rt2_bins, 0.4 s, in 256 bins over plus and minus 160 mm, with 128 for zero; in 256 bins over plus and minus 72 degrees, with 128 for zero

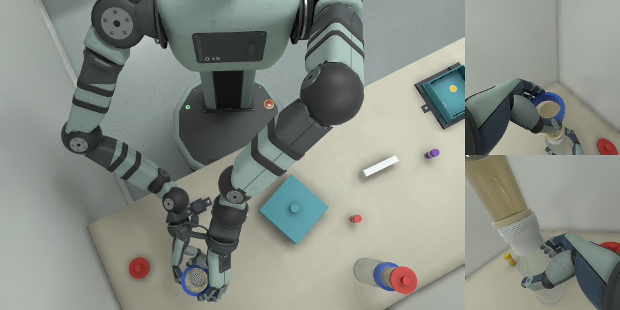R 601 -100 861, 65 67 -35, 71 -70 -1, 64, tips 13 1 104, 17 77 105, 3 78 105, -11 77 102. L 597 -90 1057, 24 -59 -78, -93 -37 0, 59, tips 13 -6 104, 18 -77 106, 3 -78 105, -11 -74 102. Base. Camera 512 -16 1906, -21 1 -98, 4 100 1

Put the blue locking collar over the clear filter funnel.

0 128 128 128 128 128 128 100 128 128 128 128 128 128 128 128 128 128 128 128 130 124 111 128 128 128 116 128 126 127 128 130 127 128 129 128 128 128 128 128 128 128
